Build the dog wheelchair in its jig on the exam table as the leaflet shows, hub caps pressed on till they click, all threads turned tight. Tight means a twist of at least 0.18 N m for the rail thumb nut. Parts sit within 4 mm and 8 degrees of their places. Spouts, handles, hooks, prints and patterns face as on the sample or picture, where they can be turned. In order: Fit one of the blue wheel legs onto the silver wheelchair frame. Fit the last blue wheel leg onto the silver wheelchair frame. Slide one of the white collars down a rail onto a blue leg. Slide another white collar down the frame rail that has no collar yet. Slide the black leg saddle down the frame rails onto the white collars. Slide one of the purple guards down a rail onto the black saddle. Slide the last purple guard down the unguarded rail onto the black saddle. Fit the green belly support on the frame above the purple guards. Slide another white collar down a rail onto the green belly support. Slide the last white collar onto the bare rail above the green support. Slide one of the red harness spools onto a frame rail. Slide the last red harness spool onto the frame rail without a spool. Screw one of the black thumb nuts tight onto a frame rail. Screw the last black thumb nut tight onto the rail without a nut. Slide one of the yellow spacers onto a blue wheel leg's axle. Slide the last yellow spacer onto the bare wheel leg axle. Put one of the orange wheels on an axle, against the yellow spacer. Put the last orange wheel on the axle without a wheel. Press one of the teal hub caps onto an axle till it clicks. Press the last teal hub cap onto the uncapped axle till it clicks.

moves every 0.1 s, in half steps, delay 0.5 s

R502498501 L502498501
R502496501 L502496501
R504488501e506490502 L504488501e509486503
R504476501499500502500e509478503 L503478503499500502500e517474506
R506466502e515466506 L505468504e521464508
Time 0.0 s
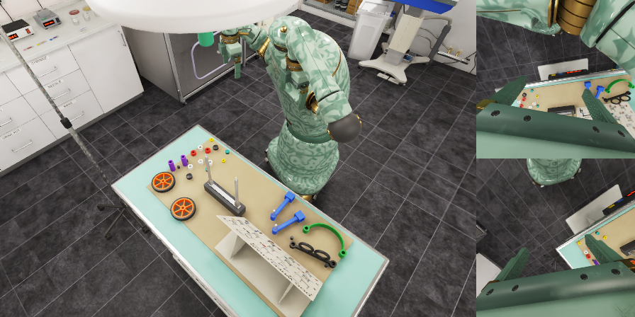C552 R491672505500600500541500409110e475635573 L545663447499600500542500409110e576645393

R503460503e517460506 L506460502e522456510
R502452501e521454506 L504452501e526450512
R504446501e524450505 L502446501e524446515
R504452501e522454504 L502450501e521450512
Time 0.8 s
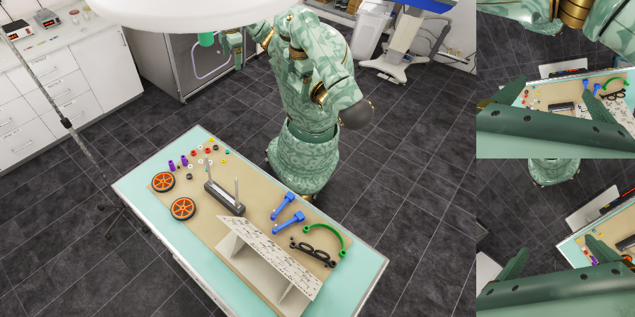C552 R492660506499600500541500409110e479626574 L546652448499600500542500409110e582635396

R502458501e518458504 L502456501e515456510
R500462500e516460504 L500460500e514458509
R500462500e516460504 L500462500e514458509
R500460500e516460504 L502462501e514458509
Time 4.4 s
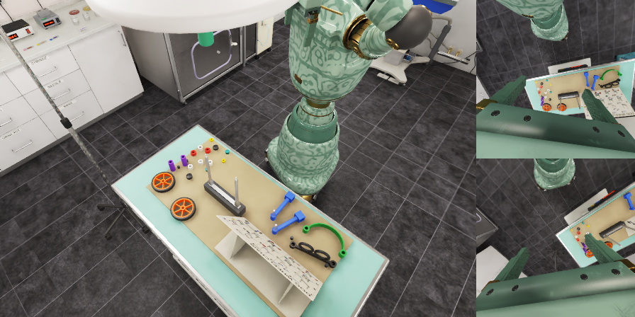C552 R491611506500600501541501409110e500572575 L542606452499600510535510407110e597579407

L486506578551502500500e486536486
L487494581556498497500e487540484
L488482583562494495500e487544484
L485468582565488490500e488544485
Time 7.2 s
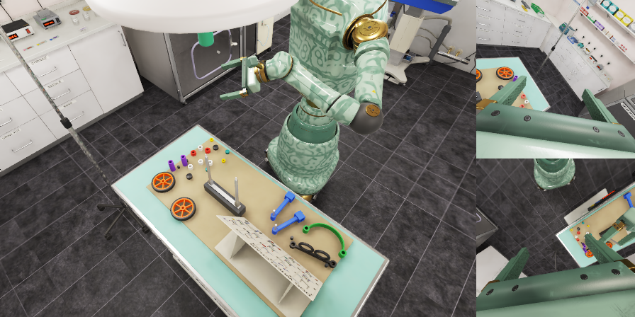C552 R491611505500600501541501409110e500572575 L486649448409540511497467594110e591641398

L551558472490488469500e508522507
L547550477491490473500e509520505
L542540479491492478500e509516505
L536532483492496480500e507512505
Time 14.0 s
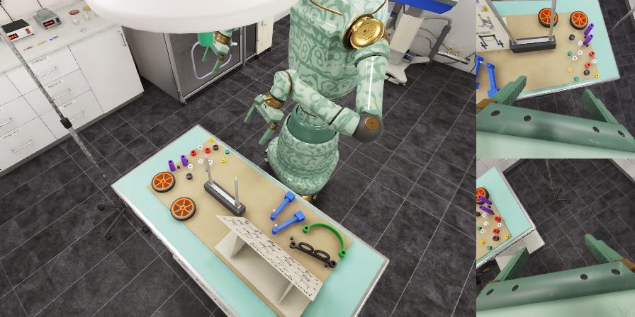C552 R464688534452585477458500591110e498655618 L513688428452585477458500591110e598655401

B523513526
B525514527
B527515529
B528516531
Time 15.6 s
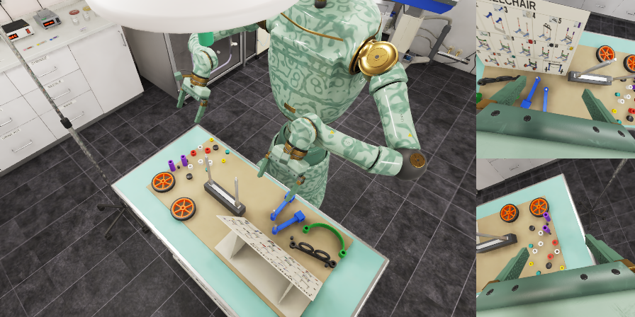C552 R448688453461585464432500574110e457655545 L527688367461585464433500574110e616655367

B507503507
hold
hold
hold
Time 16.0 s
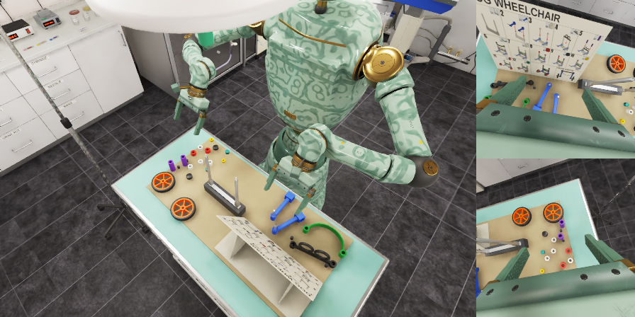C552 R449688437463585462428500570110e452655529 L532688356463585462428500570110e621655361

hold
hold
R522506487500492500460 L512480485500504500500
R547514471500484500460 L524458470500508500500
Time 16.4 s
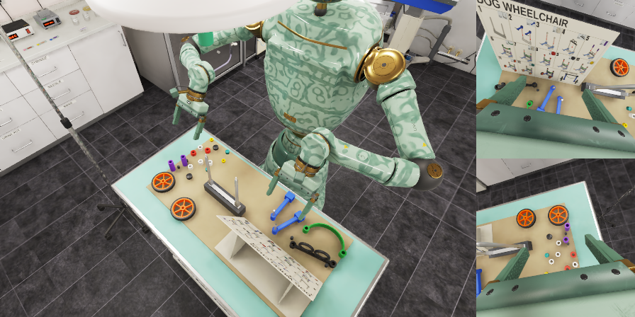C552 R449688433464585461427500568110e449655523 L533688353464585462427500568110e623655359

R574520455500476500460 L538440454500512500500
R588524447497470501471 L544428444500514500500
R594528443497466501500 L547422441498514499500
R596528442498466499500 L544422444498514499500
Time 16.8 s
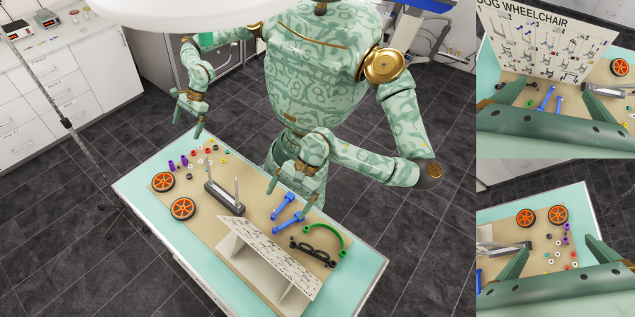C552 R449688433464585461427500568110e450655523 L534688353464585462427500569110e623655359

R596528442498466499500 L536438454500512500500
R596528442497466501500 L527458467500508500500
R596528442497466501500e538536437 L514478484
R596526442498466499500e540532438
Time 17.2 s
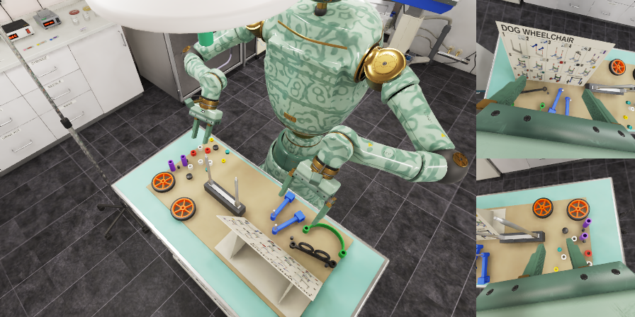C552 R465692423472584454415500553041e452661514 L542674342461585465434501575110e632645358

R598526442498466499500 L500498500
R597528444498466499500
R595528445497468501500
R595526445497468501500
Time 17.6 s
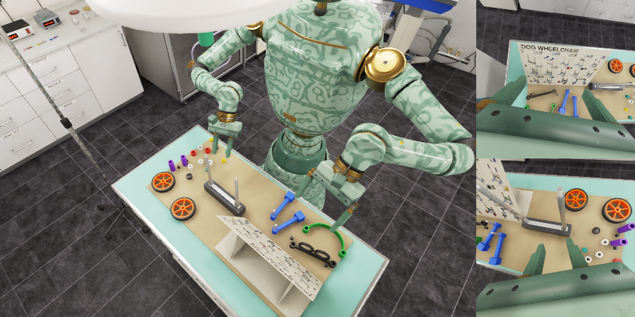C552 R485699410483584448405500530041e457668501 L549663333459585467440501580110e640636359

R595526445498466499500
R595528444498466499500e551506442
R595528445498466499500e555504444
R595528445498466499500e557500444
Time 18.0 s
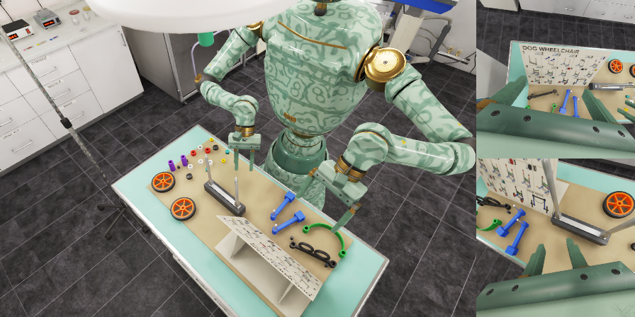C552 R506705398497584445400500505041e466674488 L549662333459585467440501580110e640636359

R593526445498468499500
R592526449498468499500
R578524456498472499500
R560524465498478499500
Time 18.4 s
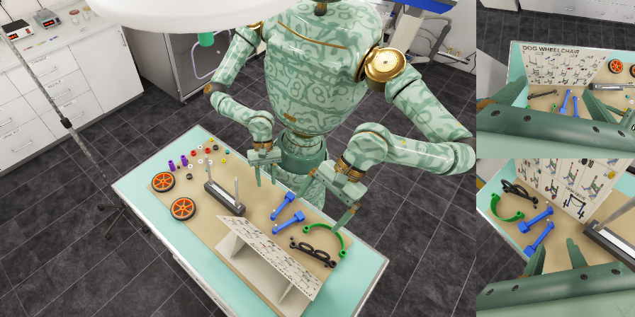C552 R526711386510583445402499481041e476675474 L549663333459585467440501580110e640636359

R535530479498488499500
R519536490498494499500
R505528498
R500512500
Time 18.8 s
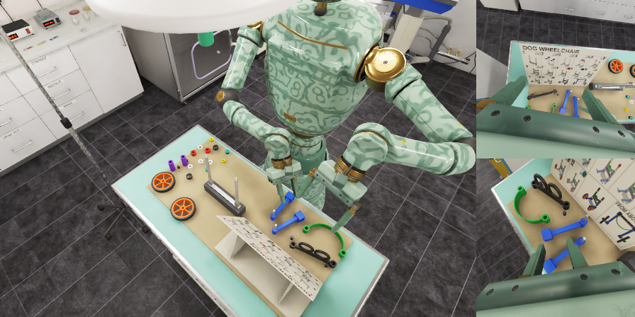C552 R546717374523583449409499458041e489674462 L549663333459585467439501580110e640636359

R497502501
hold
hold
hold
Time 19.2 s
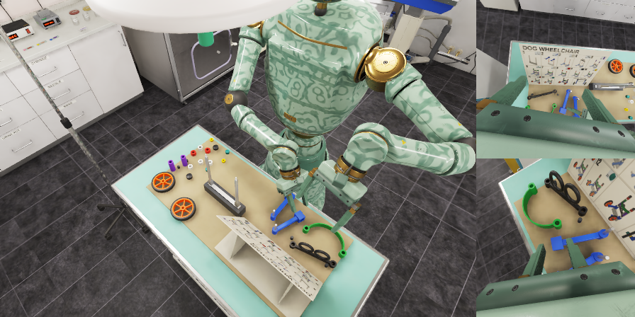C552 R553724370527583451413499450041e497673457 L549663333459585467440501580110e640636359

R500518500
R500536500
R499540502
R499532502
R499520502
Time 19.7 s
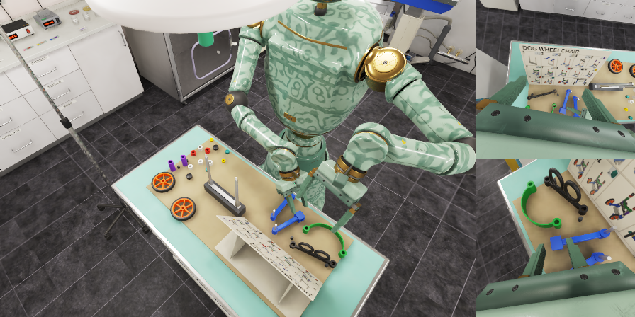C552 R553725370527582450413499450041e497674457 L549663333459585467440501580110e640636359

R502508501
hold
R500500500
R500500500500500500460
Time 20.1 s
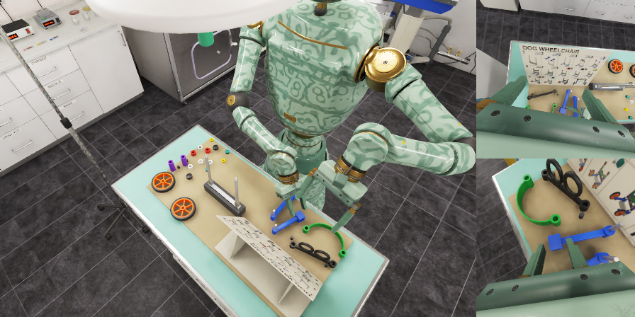C552 R553731370527582450413499450041e499675458 L549663333459585467440501580110e640636359

R499500502500500500460
R499498502500500500467
hold
hold
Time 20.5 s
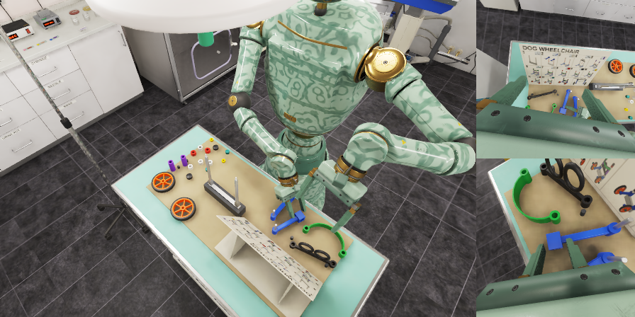C552 R553734370527582450413499450041e500675458 L549663333459585467440501580110e640636359

hold
hold
hold
R502498501
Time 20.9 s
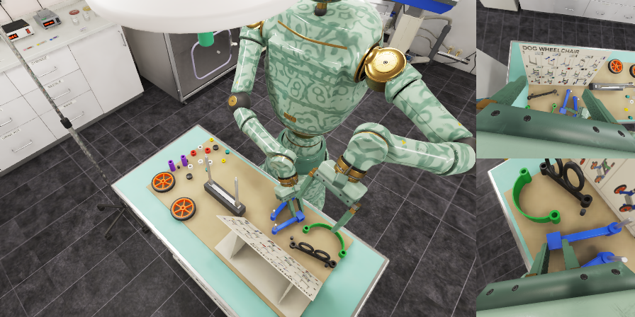C552 R553734370527583450413499450025e500676458 L549663333459585467440501580110e640636359

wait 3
R499470502501502498500 L511498498502492501460
R497442501501504496500 L523496496504486501460
R490428503508512490500e479490499 L532496495504480501460
R483426506513522483500 L533500497506478502460
R477432511517526478500 L532508501508476503500
R476440513517526478500 L525518507508476501500
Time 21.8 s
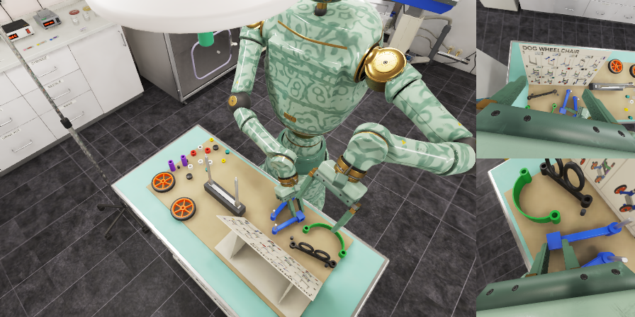C552 R553733370527583451413499450025e500675458 L549663333459585467439501579109e640636359

R474448514517528478500 L520534516511476500500
R473454516517528477500 L514552525513476500500
R472460517517526477500 L508570537517476500500
R472462517517526477500 L501586549520478497500
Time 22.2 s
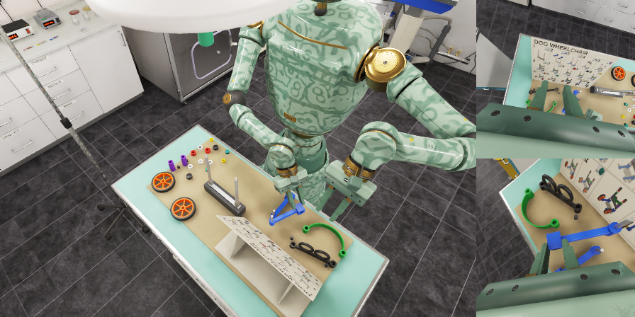C552 R550718371529583452408510461025e495674458 L555663332463586465428497569030e645633360

R470468519517528478500 L498594552521482495500
R469472521517528478500 L495596554521488495500
R466474522517526477500 L498594552524492494500
R465474521517526477500 L502594552527496491500
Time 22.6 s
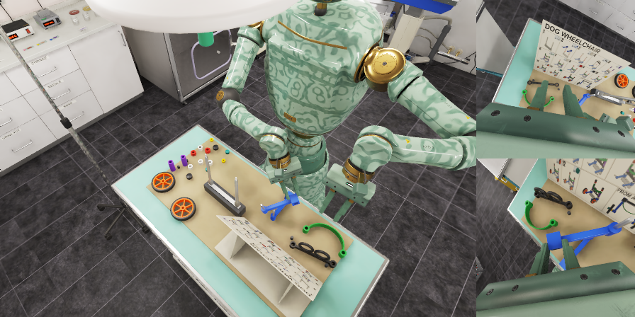C552 R545708374534583456406529483025e489672459 L559671336468588465417492555030e648633362

R463476520517526478500 L509592550528502487500
R463478520518526479500 L514586550529506485500
R461478520518526479500 L512570547530508483500
R459480519517526478500 L507556543528510481500
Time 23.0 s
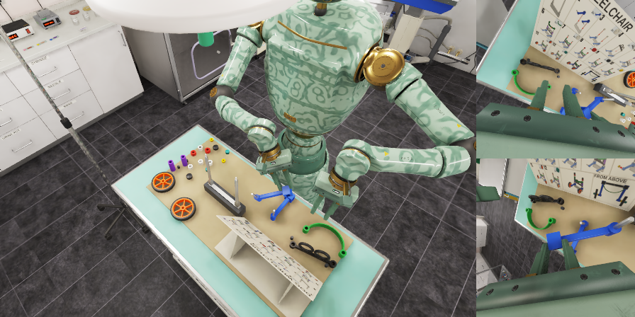C552 R538701378539582459411545507025e483671462 L559692347475594477411487543030e645639362

R458478516517528477500 L500544540527512480500
R458478516517526477500e478498526 L494534540524514481500
R456478516517526478500 L485522539524516481500
R455480518518526479500 L476514542523518479500
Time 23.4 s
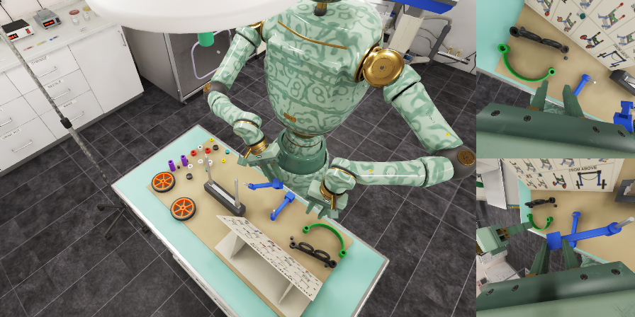C552 R530696383545581461423557530025e477670467 L561711358484599497410487541030e642647363

R454480515518526479500 L464508544522518476500
R455478513517526477500 L455502547520518475500
R455478513517526477500 L448496547519518477500
R456478516517526478500 L449492545517518478500
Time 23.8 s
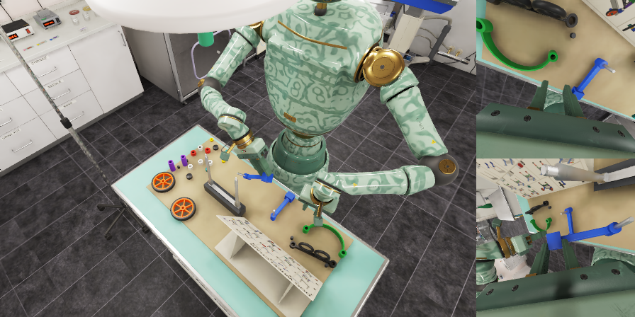C552 R521692386550577462442563551025e471669472 L560720366499599517412491547030e634654362

R457480514518528479500 L456492537513514483500
R457480514518528479500 L466492528509510488500
R459478513518526479500 L482496515
R459478513517526478500 L493498506503502499500
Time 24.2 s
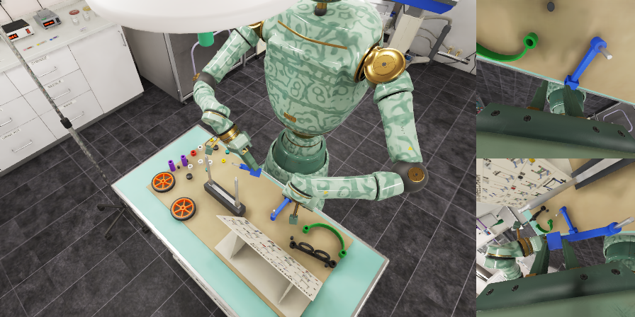C552 R511688389555574461465563569025e466667478 L552722376520593531418498558030e616659360

R457480512517526478500
R457480512518526479500 L502500501500500500500
R459480513518526479500
R459482513517528478500
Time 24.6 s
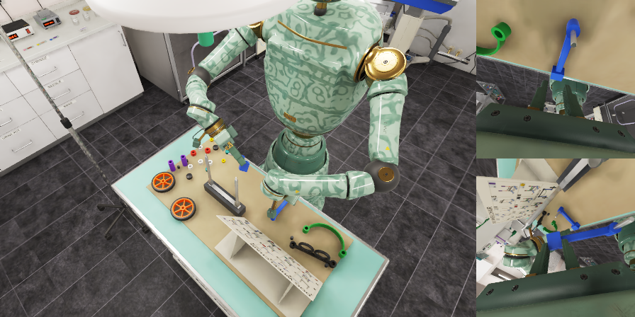C552 R502684392558570459490556582025e461665483 L544720383533587536424502565030e598660361

R459482513517528478500
R458482514519526477500
R458482514519526477500 L500498500
R459482513518526479500
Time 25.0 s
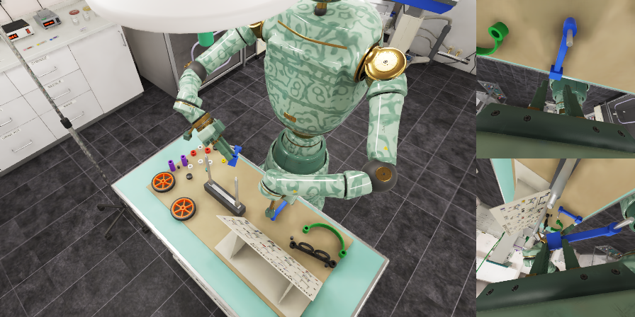C552 R493679395560566456515545588025e456662488 L543720383534587537425501566030e596660361

R459482513517526478500
R457484512517528478500
R462486511515524482500
R468488512514520486500
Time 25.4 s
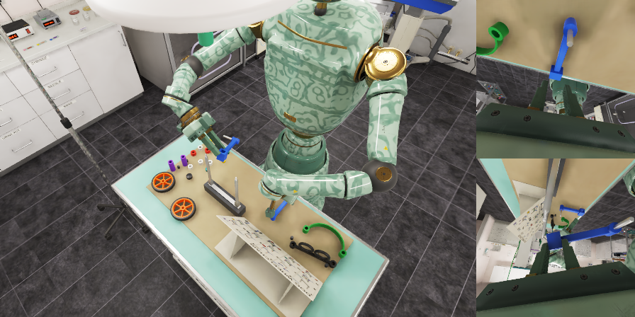C552 R484676397562563452540528587025e453659493 L544720383534587537425501566030e596660361

R478500509510514489500
R485512505507510492500
R493512502
R497506501501502498500
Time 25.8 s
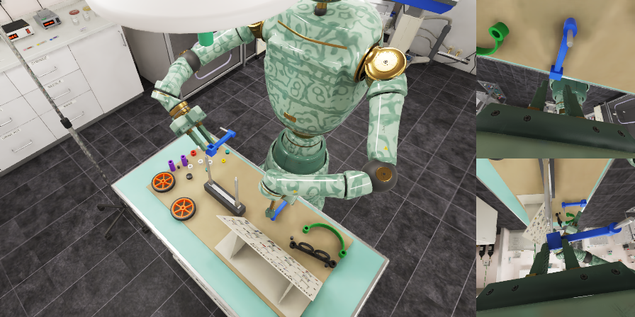C552 R475673400561559447560510580025e450656499 L543720383534587537424501566030e596660361

hold
hold
hold
R502516501
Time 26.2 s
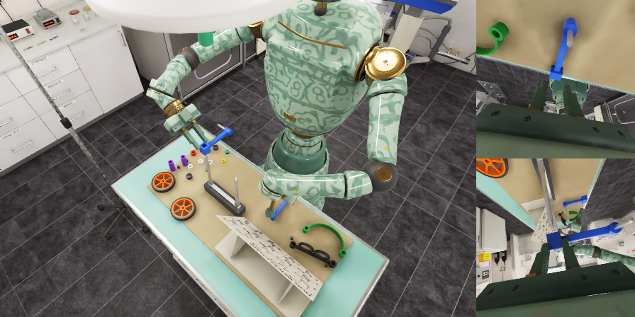C552 R470673401560559445568500574025e449655501 L543720383534587537424501566030e596660361

R504530500
R504534500
R500528500
R500518500
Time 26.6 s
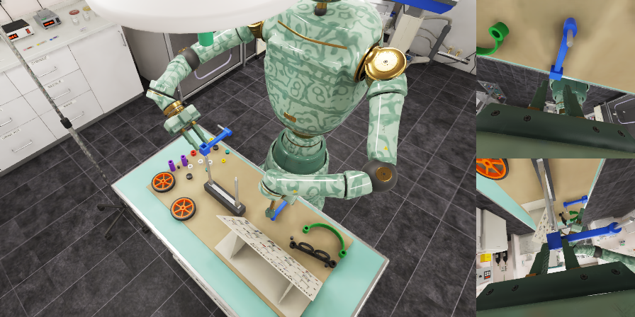C552 R470674401560558445568500573025e450655502 L543720383534587537424501566030e596660361

hold
hold
hold
R501524503
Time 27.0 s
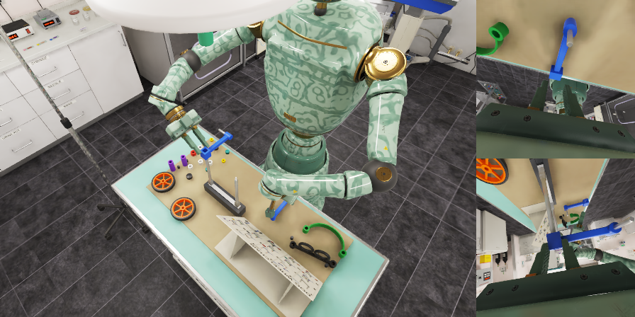C552 R470680401560558445568500574025e451658502 L543720383534587537424501566030e596660361

R501554503
R502584501
R500598500
R500600500
R499594502
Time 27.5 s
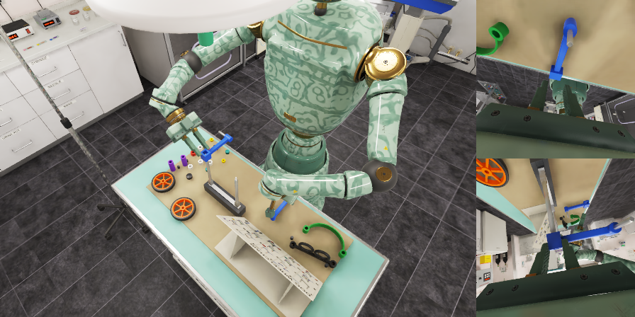C552 R470681401560558445568500574025e451659502 L543720383534587537424501566030e596660361

R499580502
R502566501
R500552500
R499542502
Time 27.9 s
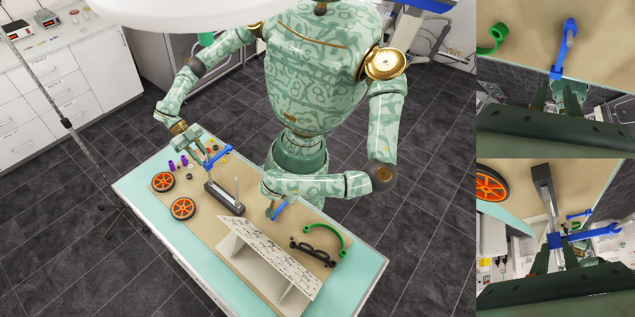C552 R471697401560558445567500574025e456666501 L543720383534587537424501566030e596660361

R499524502
hold
hold
hold
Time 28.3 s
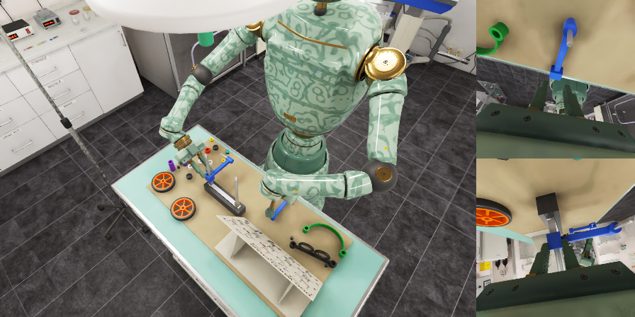C552 R471715401560558445567500574025e461672499 L543720383534587537424501566030e596660361

R499498502500500500510
hold
hold
hold
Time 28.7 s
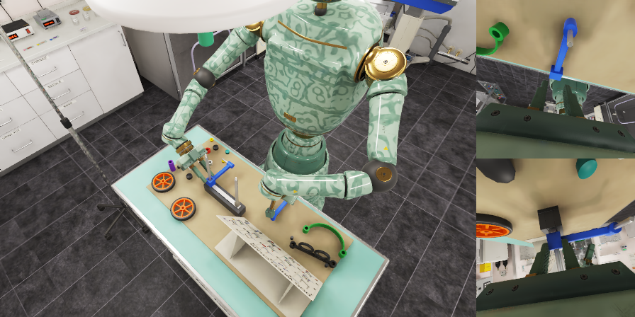C552 R471721401560558445567500574025e463674497 L543720383534587537424501566030e596660361

hold
hold
R486490516499498502500 L501514503
R470484529500496506500 L504528501
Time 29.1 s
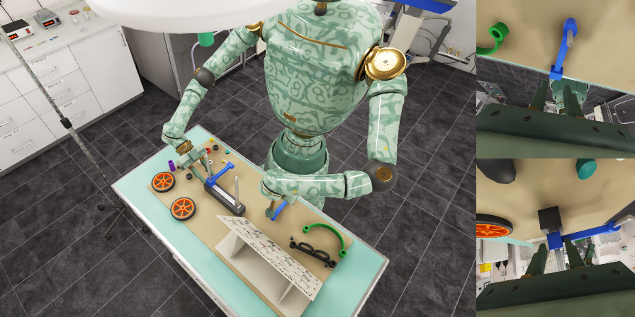C552 R471721401560558445567500574035e463674498 L543720383534587537424501566030e596660361

R469484531498490512500 L504534501
R480486525498486518500 L502530501
R492490516499484521500 L502520501
R498494512499482521500 L500508500
R499496508496480522500 L500502500
R499496508497478526500
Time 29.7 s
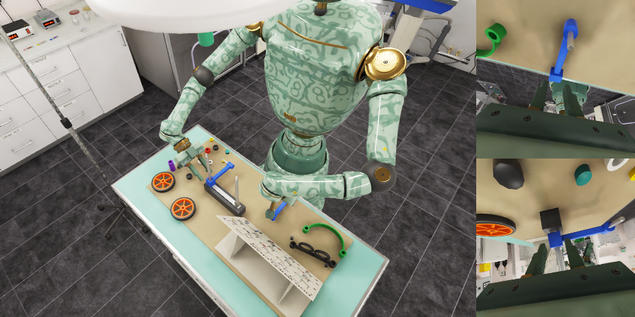C552 R467719404560559446566501575035e462673500 L544723383534587537425501566030e596662362

R498496510497478526500
R498496510497480525500
R499498508497484520500
R500498504499490515500
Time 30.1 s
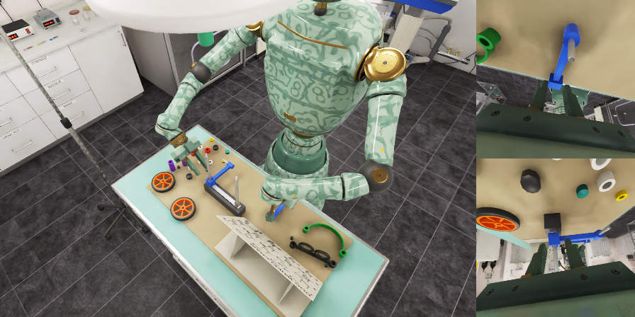C552 R465717408557567452556511582035e459671502 L544728383534587537425501566030e596664363

R501498503500494506500
R500498500
hold
hold
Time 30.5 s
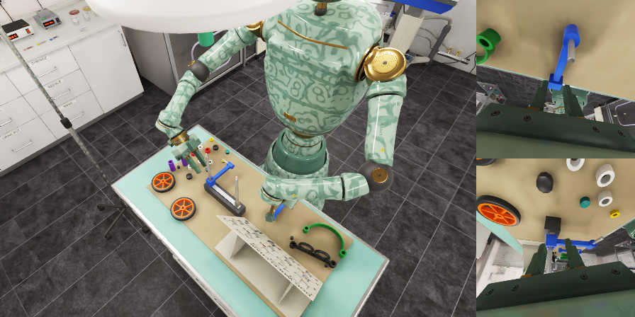C552 R464717410551576458540522589035e458669502 L544728383534587537425501566030e596664363

L501518503
L501536503
L499540502
L500534500
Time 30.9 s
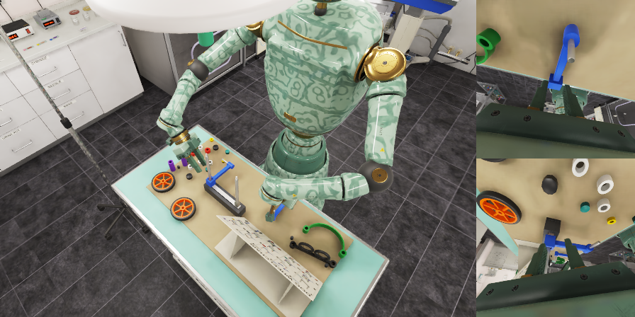C552 R464717411548578460533525591035e457668502 L544728383534587537425501566030e596664363

L500520500
L500510500
hold
hold
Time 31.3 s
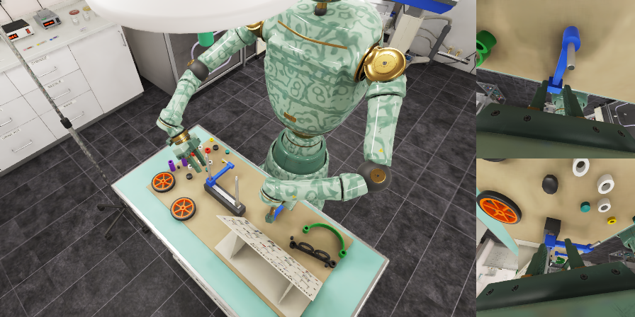C552 R464717411548578460534525591035e457668502 L544732383534587537425501566030e596666365

L502498501500500500470
hold
hold
hold
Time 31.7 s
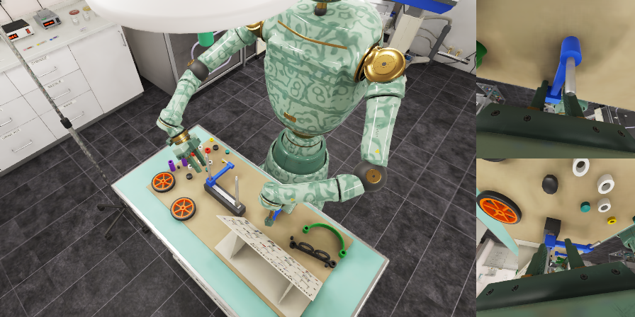C552 R464717411548578460534525591035e457668502 L544737383534586537425501566030e595669367

hold
hold
hold
hold
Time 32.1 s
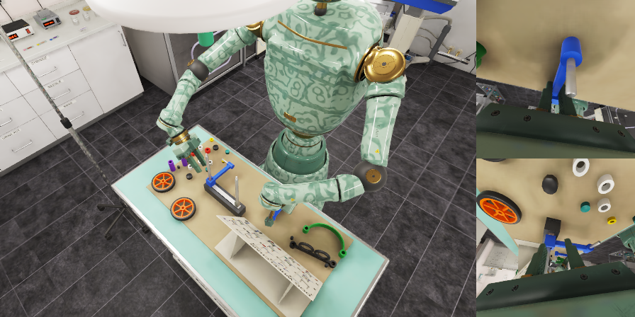C552 R464717411548578460534525591035e457668502 L544737383534586537425501566013e595669367

L500498500
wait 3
R502500505501496509495 L499472502499498502500
R502504511499492519500 L499448502497494501500
R503506516500488528500 L493448502497482501500
R504508518501486532500 L486464503497472501500
R502508518499486536500 L482472502497464503500
R503508520499484536500 L480476501496462505500
R502506522501484537500 L480478501499462504500
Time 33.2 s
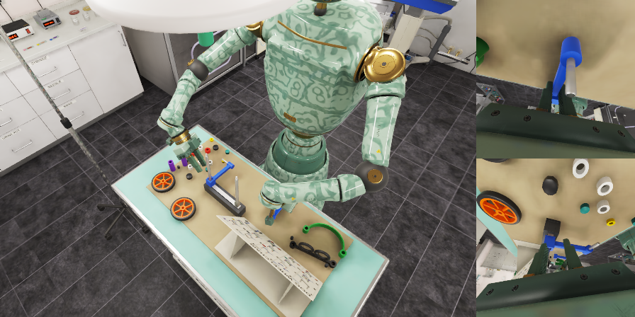C552 R464717411545580462531526591030e457668502 L544733383533587537424501565013e595668366

R501506520501484537500 L480478501501462503500
R501508520499484536500 L480476501501462503500
R501506520500484534500 L482478502501462503500
R503506520502486535500 L480478501501462503500
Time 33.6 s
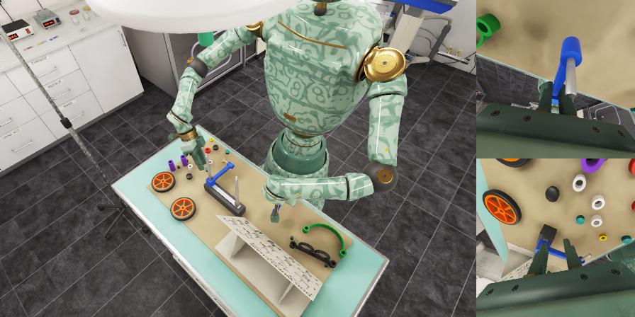C552 R464719415528589465514532594030e456667506 L541726384523589540412501547013e599664363

R502504518501486537500 L480478501503462503500
R502504518499484536500 L480476501506462502500
R501504520499484536500 L480476501508462503500
R501504520501484537500 L480476501508464501500
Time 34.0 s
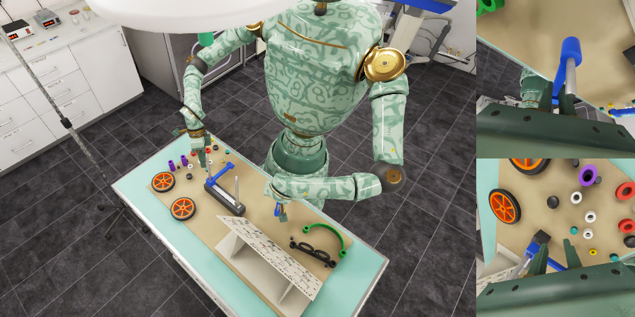C552 R464720419508594468494533594030e456667509 L537721384509589545402499520013e603662361

R502504518501484537500 L480476501508464501500e516504502
R503502516501484537500 L481476499510464502500
R502502518499486536500 L481478499510464502500
R502502518500486534500 L480476501513464500500
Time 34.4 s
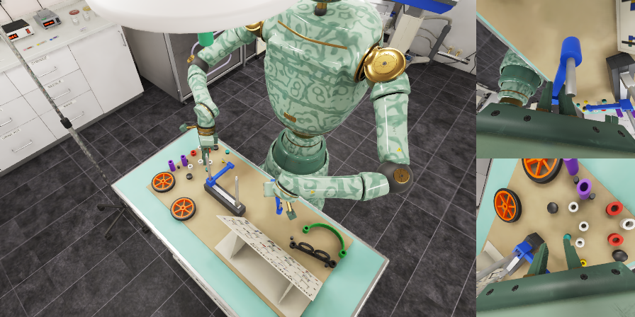C552 R465721423486594467475529592030e456668511 L532717384494588547400497492013e607661361

R502502518499484536500 L480474503513464500500
R503502516501484537500 L482476502515464501500
R503500516500486534500 L482476502515464501500
R502498511500490528500 L482474502517466500500
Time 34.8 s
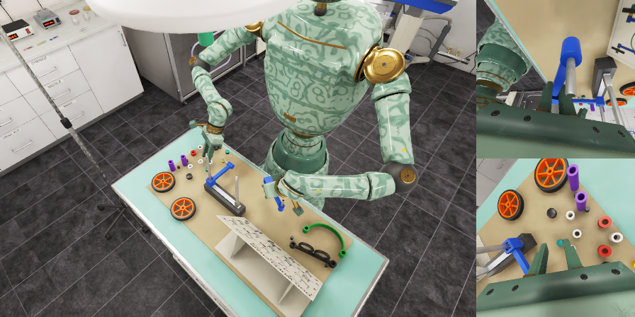C552 R465722427466587465457519588030e458670513 L528712384480585549406498465013e611661361

R503500510501492520500 L482474502519468501500
L482474502519466501500
L484474503519468501500
R499498502500500500500 L484474503521468501500
